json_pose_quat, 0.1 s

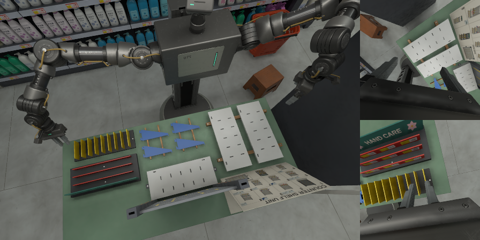R 290 -784 154, 40 5 -91, -1 -100 -6, 26. L 381 379 378, 0 0 -100, 71 -70 0, 110. Base. Camera 667 -220 1109, -35 8 -93, 23 97 -1
{"right": {"position": [0.290, -0.784, 0.154], "rotation": [0.026, -0.978, 0.013, -0.206], "gripper": 0.026}, "left": {"position": [0.381, 0.379, 0.378], "rotation": [0.001, 0.923, 0.384, -0.001], "gripper": 0.110}, "base": [0.000, 0.000, 0.000]}

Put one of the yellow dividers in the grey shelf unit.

{"right": {"position": [0.288, -0.792, 0.123], "rotation": [0.008, -0.981, 0.005, -0.194]}, "left": {"position": [0.381, 0.380, 0.378]}, "base": [0.000, 0.000, -0.001]}
